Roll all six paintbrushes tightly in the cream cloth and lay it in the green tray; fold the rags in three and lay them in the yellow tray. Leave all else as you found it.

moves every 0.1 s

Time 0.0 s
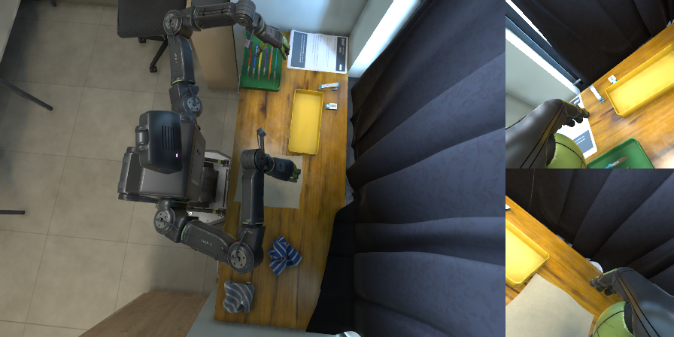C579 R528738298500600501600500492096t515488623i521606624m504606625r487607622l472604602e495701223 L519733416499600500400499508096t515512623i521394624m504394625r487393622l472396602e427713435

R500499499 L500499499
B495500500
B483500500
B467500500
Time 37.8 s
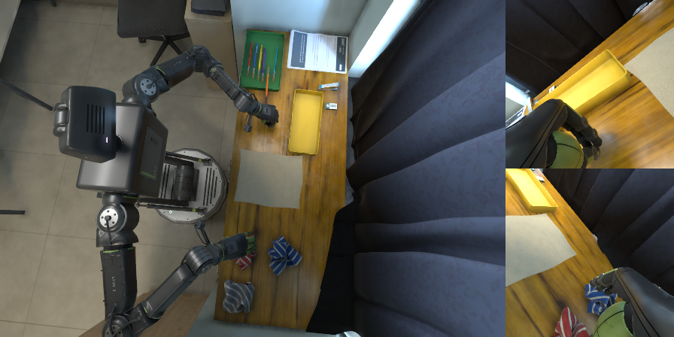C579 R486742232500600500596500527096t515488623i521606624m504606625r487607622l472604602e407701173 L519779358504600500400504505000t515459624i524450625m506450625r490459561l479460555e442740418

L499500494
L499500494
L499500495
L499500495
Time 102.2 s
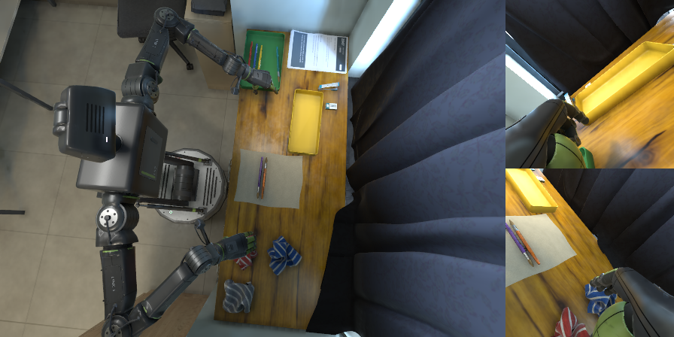C579 R486742232500600500596500527096t515488623i521606624m504606625r487607622l472604602e407701173 L515772398525597497404525513059t515504625i515403626m506456574r490460566l478461559e415712438

L502496546499499496500t500504500i500495500
L502496546500499496500t500503500
L502496541500499497500t500504499i500496499
L501497533i500497499
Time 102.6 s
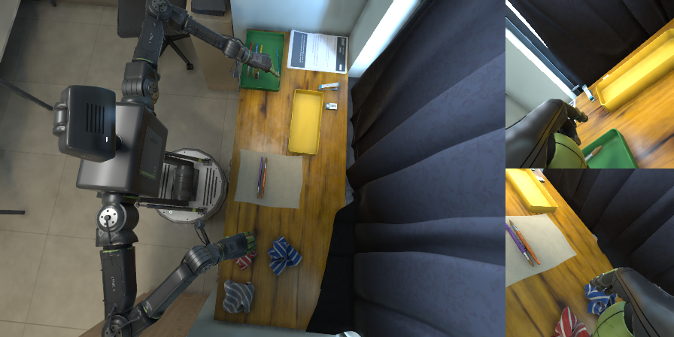C579 R486742232500600500596500527096t515488623i521606624m504606625r487607622l472604602e407701173 L516770417530595497405530511066t515509624i515399625m506456574r490460566l478461559e412701439

L501498526500500498500
L501498524500500498500t500502499i500498499
L501499522
L501501520500500499500
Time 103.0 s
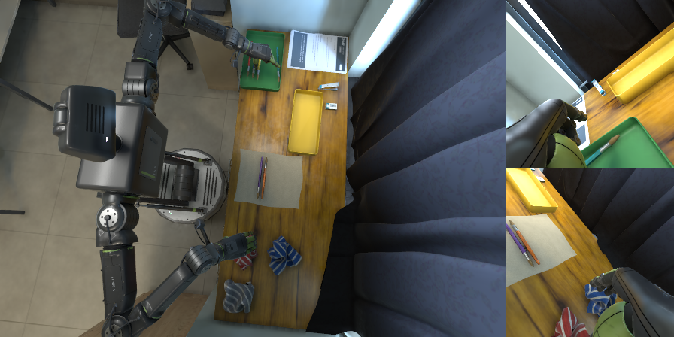C579 R486742232500600500596500527096t515488623i521606624m504606625r487607622l472604602e407701173 L517770427532595497406532511069t515511623i515397625m506456574r490460566l478461559e412698439

L501501518t500501500
L500502517499500499500
L500502517
L501504520
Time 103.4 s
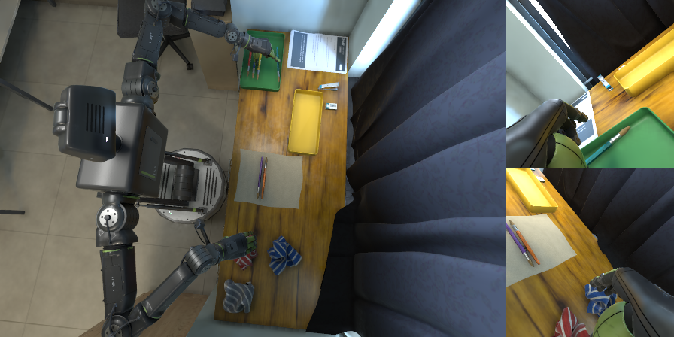C579 R486742232500600500596500527096t515488623i521606624m504606625r487607622l472604602e407701173 L517771435533594496406533510070t515512623i515399625m506456574r490460566l478461559e411701439

L501508523
L501509522
L501507518
L501504511
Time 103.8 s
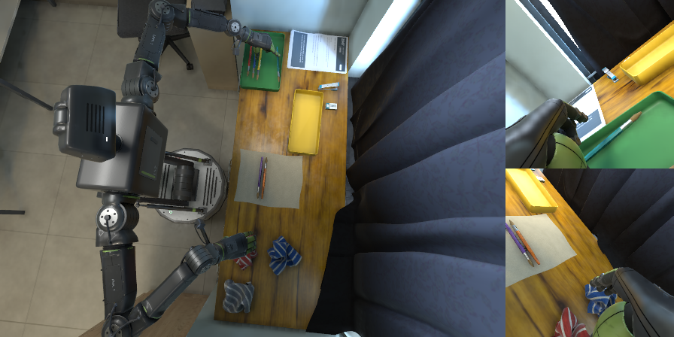C579 R486742232500600500596500527096t515488623i521606624m504606625r487607622l472604602e407701173 L518775445533594496406533510069t515512623i515399625m506456574r490460566l478461559e413706439

L500501504501500499500
hold
L499498499500500500500
hold
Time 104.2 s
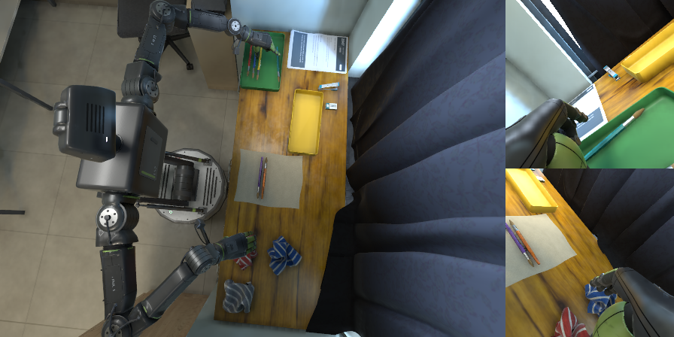C579 R486742232500600500596500527096t515488623i521606624m504606625r487607622l472604602e407701173 L518776446534594496407534510069t515512623i515399625m506456574r490460566l478461559e413707439

hold
hold
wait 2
L500499498
hold
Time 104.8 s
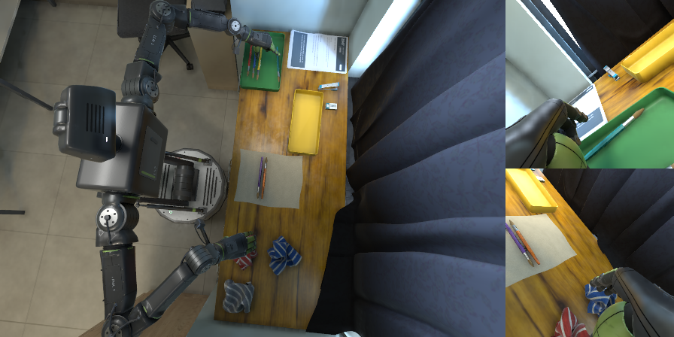C579 R486742232500600500596500527096t515488623i521606624m504606625r487607622l472604602e407701173 L518776446534594496406534510069t515512623i515399625m506456574r490460566l478461559e413707439

hold
hold
L499501499
L499505499
L499509499
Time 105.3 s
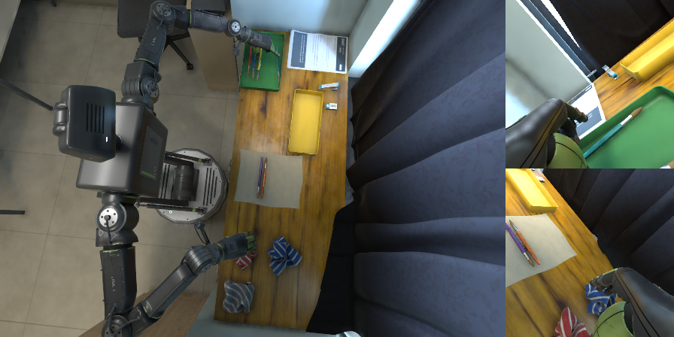C579 R486742232500600500596500527096t515488623i521606624m504606625r487607622l472604602e407701173 L518778446534594496406534510069t515512623i515399625m506456574r490460566l478461559e413707439

L499511500500500501500
L499512500
L500512499
L504509499
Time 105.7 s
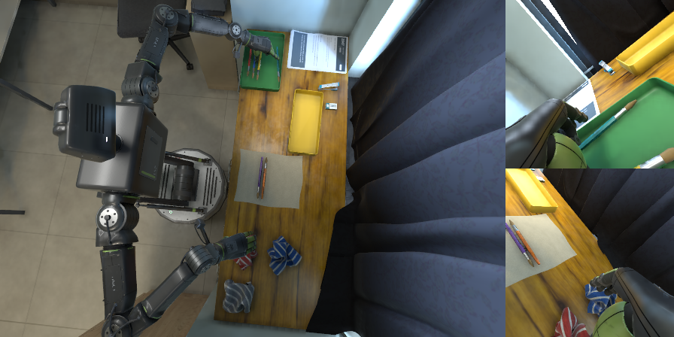C579 R486742232500600500596500527096t515488623i521606624m504606625r487607622l472604602e407701173 L518783446533594496406533510069t515512623i515399625m506456574r490460566l478461559e415711438

L508505499
L511502498
L512500498
L513499498
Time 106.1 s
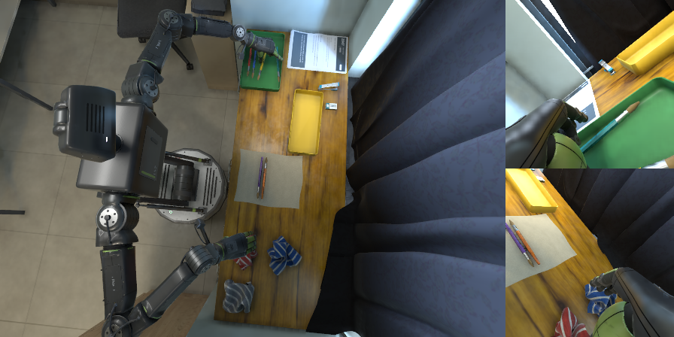C579 R486742232500600500596500527096t515488623i521606624m504606625r487607622l472604602e407701173 L523784446533594496406533510069t515512623i515399625m506456574r490460566l478461559e418716437

L512499498
L513498498
L512498498
L510498498
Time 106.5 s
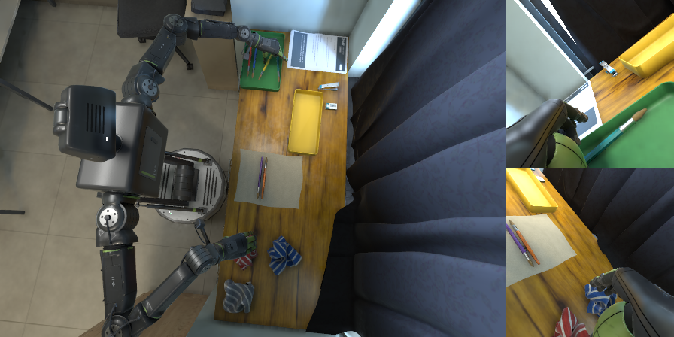C579 R486742232500600500596500527096t515488623i521606624m504606625r487607622l472604602e407701173 L529784445533594496406533510069t515512623i515399625m506456574r490460566l478461559e422719435

L507499499
hold
L501498499
hold
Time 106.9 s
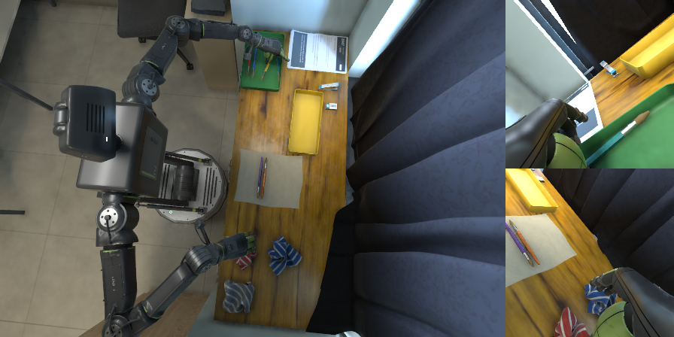C579 R486742232500600500596500527096t515488623i521606624m504606625r487607622l472604602e407701173 L530784445533594496406533510069t515512623i515399625m506456574r490460566l478461559e424720435

hold
L499499499
Le499504500
Le497509499
Le496512498
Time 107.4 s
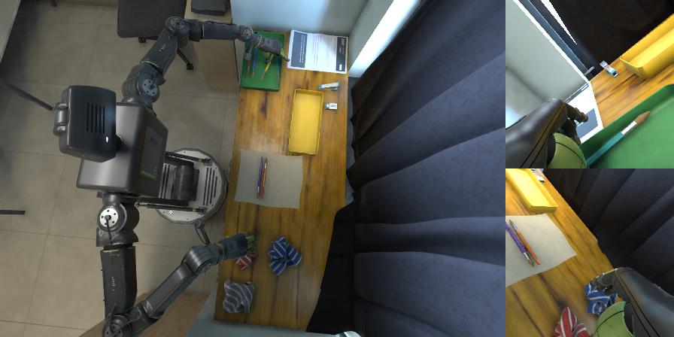C579 R486742232500600500596500527096t515488623i521606624m504606625r487607622l472604602e407701173 L530784445533594496406533510069t515512623i515399625m506456574r490460566l478461559e423722434

Le496512497
Le498512497
Le497514496
Le497516495
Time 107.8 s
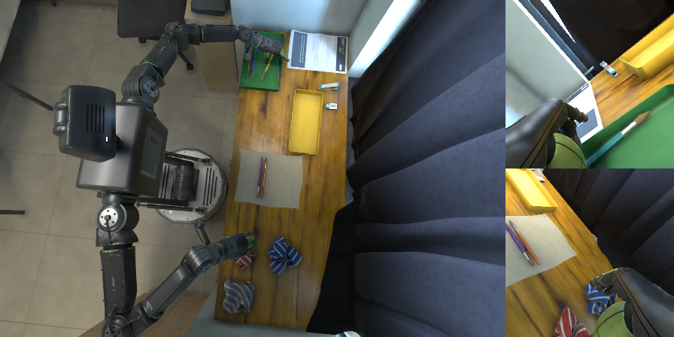C579 R486742232500600500596500527096t515488623i521606624m504606625r487607622l472604602e407701173 L530784445533594496406533510069t515512623i515399625m506456574r490460566l478461559e422727433

Le498517494
Le498517493
Le499519492
Le500520491
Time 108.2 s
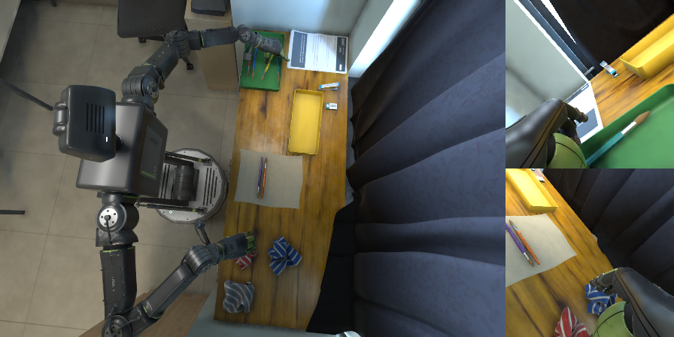C579 R486742232500600500596500527096t515488623i521606624m504606625r487607622l472604602e407701173 L530784445533594496406533510069t515512623i515399625m506456574r490460566l478461559e421735430

L499498499e500516492
L498495499e499506497
L497491500e496498502
L494486501e493493506
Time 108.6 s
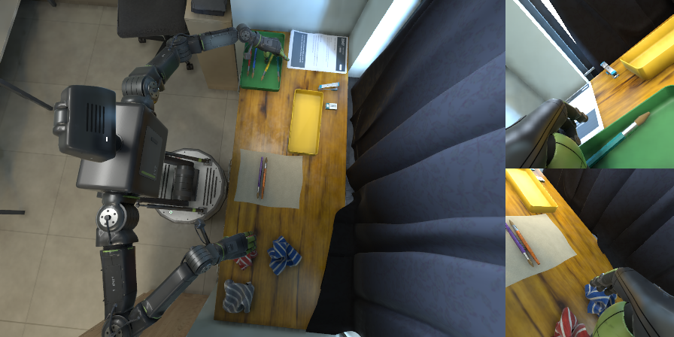C579 R486742232500600500596500527096t515488623i521606624m504606625r487607622l472604602e407701173 L530783445533594496406533510069t515512623i515399625m506456574r490460566l478461559e421738429

L491486501
L487490501
L484496501
L483498502
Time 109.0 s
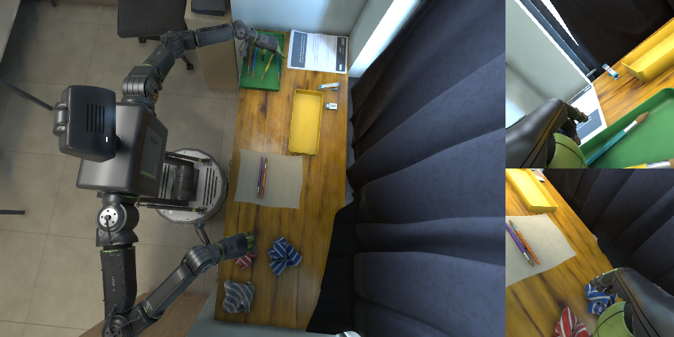C579 R486742232500600500596500527096t515488623i521606624m504606625r487607622l472604602e407701173 L525779446533594496406533510069t515512623i515399625m506456574r490460566l478461559e415735432

L483499502
L483499502
L483499502500500501500
L483499502
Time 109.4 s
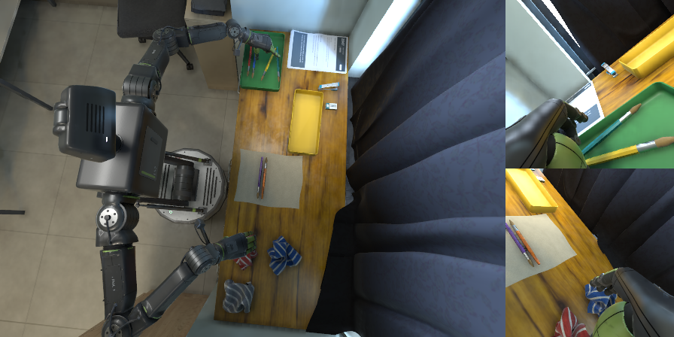C579 R486742232500600500596500527096t515488623i521606624m504606625r487607622l472604602e407701173 L517779447533594496406533510069t515512623i515399625m506456574r490460566l478461559e408733433

L484500502
L486504501
L490509501
L496512500
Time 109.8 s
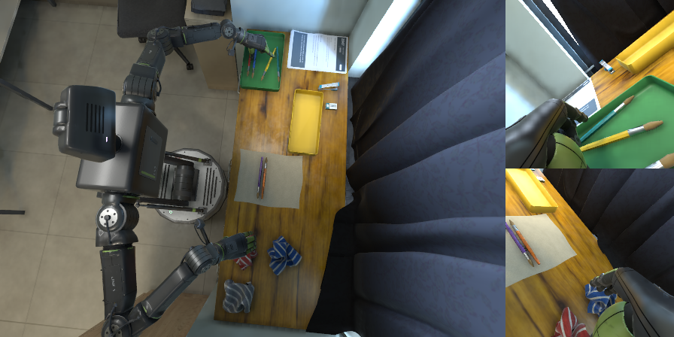C579 R486742232500600500596500527096t515488623i521606624m504606625r487607622l472604602e407701173 L511781448532595496406533510069t515512623i515399625m506456574r490460566l478461559e403734433

L504512499
L511507499
L514501499
L512499499
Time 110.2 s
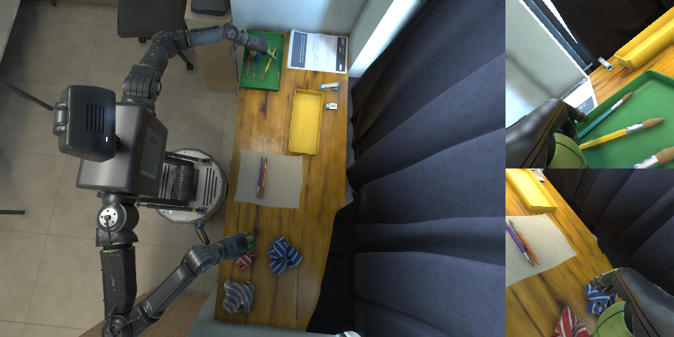C579 R486742232500600500596500527096t515488623i521606624m504606625r487607622l472604602e407701173 L515784448532595496406533510069t515512623i515399625m506456574r490460566l478461559e407737432

L508499499
hold
hold
hold
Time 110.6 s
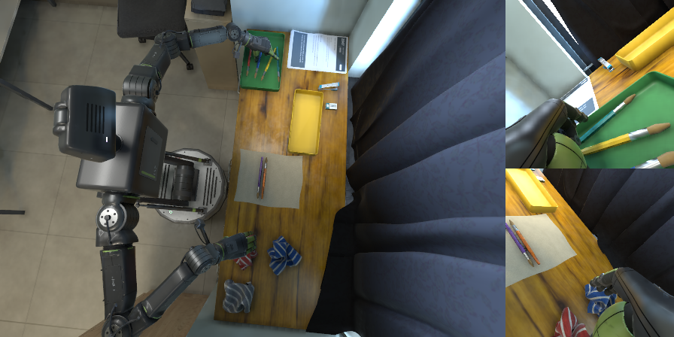C579 R486742232500600500596500527096t515488623i521606624m504606625r487607622l472604602e407701173 L517785448532595496406532510069t515512623i515399625m506456574r490460566l478461559e409737431

L499497499t500499500i500497499
L500495499t500496501i500499500
L500492499t500494502i500504501
L499491499t500496501i500501500
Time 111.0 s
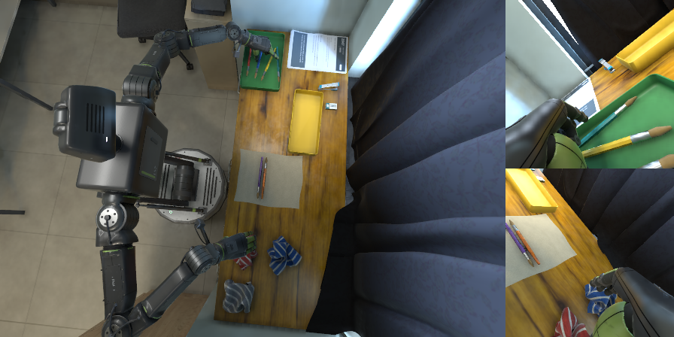C579 R486742232500600500596500527096t515488623i521606624m504606625r487607622l472604602e407701173 L517783447532595496406533510064t515508624i515401626m506456574r490460566l478461559e409736432

L499490500t500493502i500504501m500500499r500500499
L499491500t500496500i500502500m500500501r500500501e498492504
L499492499i500503501m499500500r501500500
L500494498t500497501i500504501m500500498r500500498l501499498
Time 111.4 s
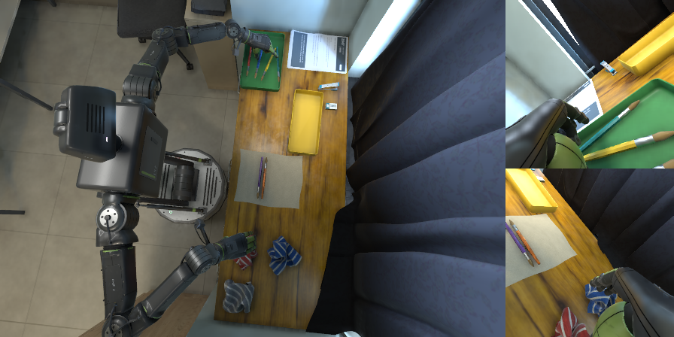C579 R486742232500600500596500527096t515488623i521606624m504606625r487607622l472604602e407701173 L517779447532595496406532510058t515503625i515403626m506456574r490460566l478461559e408733433

L500495499t500498499i500502499m500500501r499500500l501500501
L500497499i500504499m500500501r500500501l500500501
L500498499501502502500t500501499i500499499
L501499499501503504500t500498499i500503499
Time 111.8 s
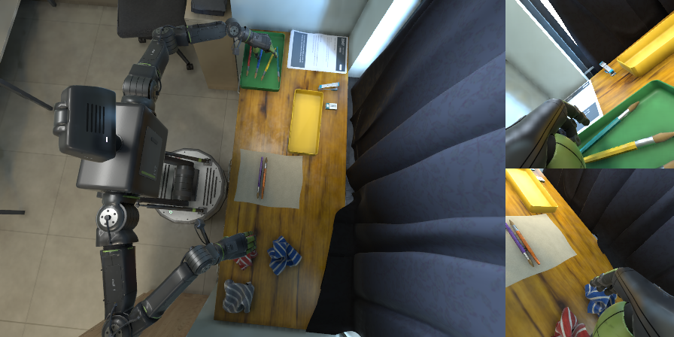C579 R486742232500600500596500527096t515488623i521606624m504606625r487607622l472604602e407701173 L517779447530595496406530512055t515501625i515407626m506456574r490460566l478461560e408732434

L501499499501504504500t500496499i500503498
L501500498501504504500i500504498
L501500499501503504500t500496497i500505493
L501500499502503504500t500495493i500505492
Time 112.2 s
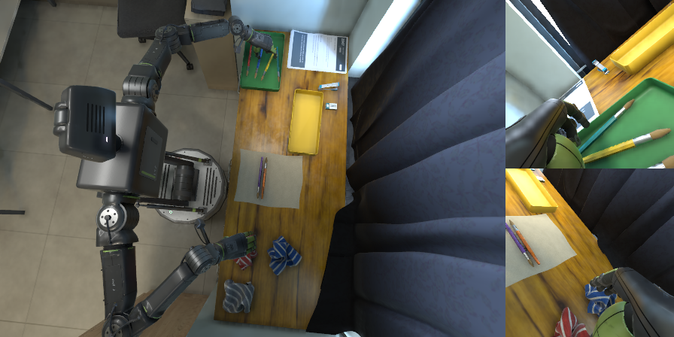C579 R486742232500600500596500527096t515488623i521606624m504606625r487607622l472604602e407701173 L518779447525597496405525517046t515496623i515413623m506456574r490460566l478461560e412731434

L501501499502504504500i500504492
L501502498501504504500t500496494i500504493
L501502498501504504500t500494491i500504493
L501502498501504504500t500496498i500502500r500500499
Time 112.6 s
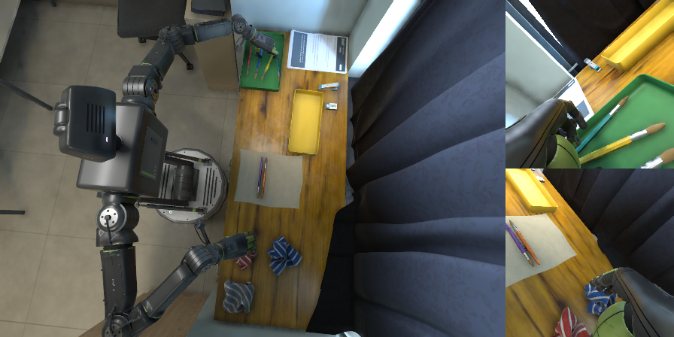C579 R486742232500600500596500527096t515488623i521606624m504606625r487607622l472604602e407701173 L518781446518598497405518524035t516488613i515420611m506456574r490460566l478461560e416731433

L501503499501503504500t500494498i500504500m500500497r500500497l501500498
L501503498501503503500t501496494i501504496m501500500r499500500l501500500
L501502498501503503500t501497494i501503495m500500501r500500501
L501502498501504504500t501494495i501501497l500500501
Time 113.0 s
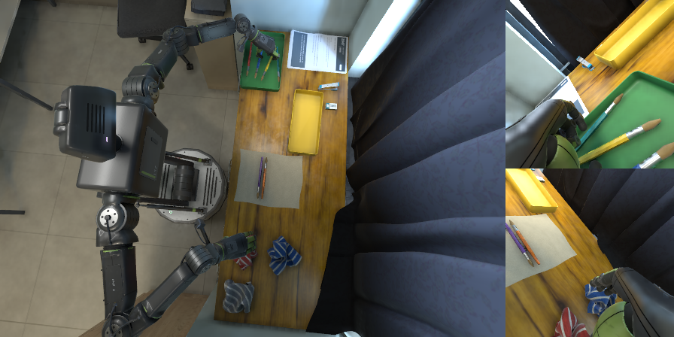C579 R486742232500600500596500527096t515488623i521606624m504606625r487607622l472604602e407701173 L518782446513599497405513529028t516483608i516424608m506456574r490460566l479461559e420732432

L501503499501504504500t500497498i500505499
L501503498501504504500t500496499
L501502498502503504500t500497500i500505500
L501502499502503504500i500505500
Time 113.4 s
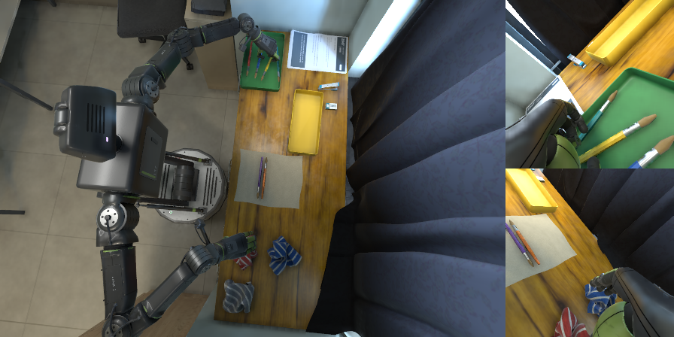C579 R486742232500600500596500527096t515488623i521606624m504606625r487607622l472604602e407701173 L519784446506600499406506534020t516478606i517429608m506456575r490460566l479461560e424732431

L501503498501504504500i501505500
L500503498501504504500t501493500i501505500
L500501499501503503500t501497500
L500500499501502502500t501497500i500502500
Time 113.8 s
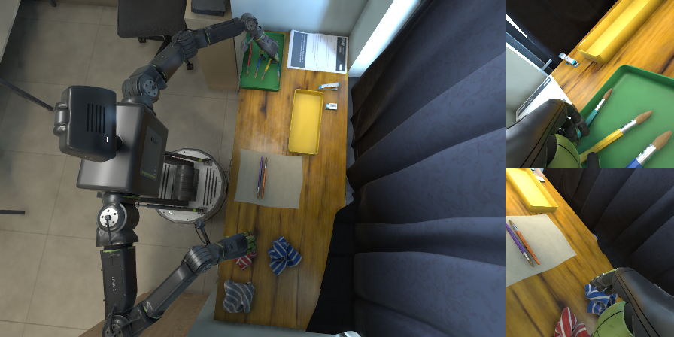C579 R486742232500600500596500527096t515488623i521606624m504606625r487607622l472604602e407701173 L519786445501600500408501539013t517473607i518434608m506456575r490460566l479461560e429733429

Lt501498500
L500499499t500498500
Lt499499499i500503499m500500499r500500499l500500499
Lt500499500i500501500m500500499r499500500l501500500
Lt500499499i500502499r500500499l500500499
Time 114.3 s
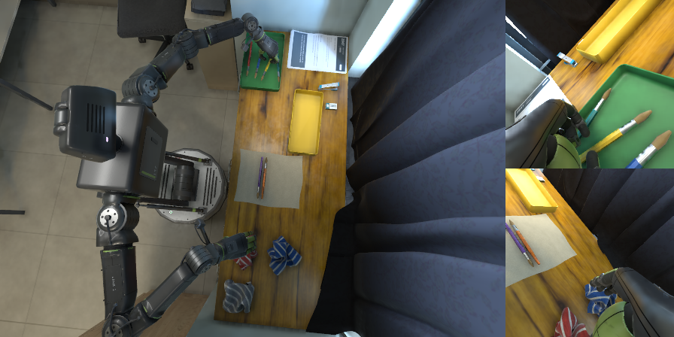C579 R486742232500600500596500527096t515488623i521606624m504606625r487607622l472604602e407701173 L519786445501600500408500539010t517471606i518436607m506456574r490460566l479461559e430733429

Lt500499500i500499500m500500501r500500501l500500501
Lm500500501
L500501499
L501503499
L501507499
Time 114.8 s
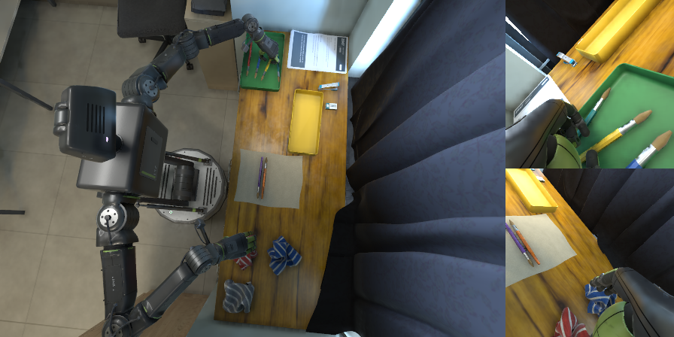C579 R486742232500600500596500527096t515488623i521606624m504606625r487607622l472604602e407701173 L520787445501600500408500539009t517470606i518435607m506457574r490460567l479461560e430733428

L501509500
L501510499
L501509499
L500507500
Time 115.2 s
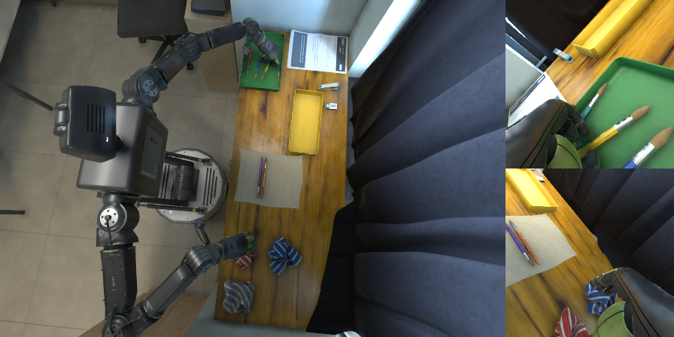C579 R486742232500600500596500527096t515488623i521606624m504606625r487607622l472604602e407701173 L520792445501600500408500539009t517470606i518435607m506457574r490460567l479461560e432735427

L499505500
hold
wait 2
L500499499
hold
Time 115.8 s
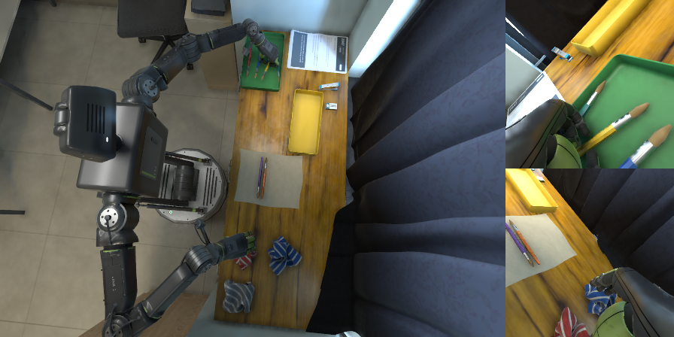C579 R486742232500600500596500527096t515488623i521606624m504606625r487607622l472604602e407701173 L520793445501600500408500539009t517470606i518435607m506457574r490460567l479461560e432736426

L500500500
L499500500
L499500499
L499500499
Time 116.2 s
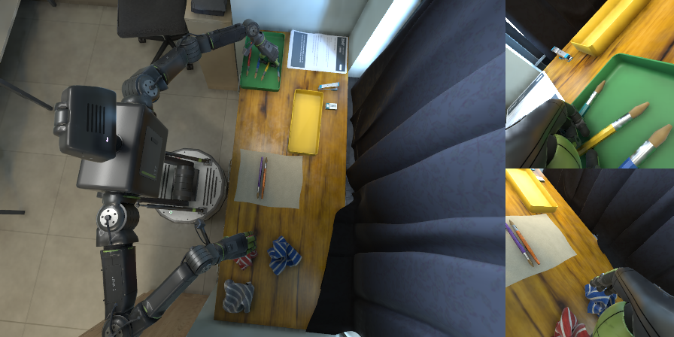C579 R486742232500600500596500527096t515488623i521606624m504606625r487607622l472604602e407701173 L520793445501600500408501539009t517470606i518435607m506457574r490460567l479461560e432736426

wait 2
Lt500495500i500504500
L499500500
Li500504500
Li500504501
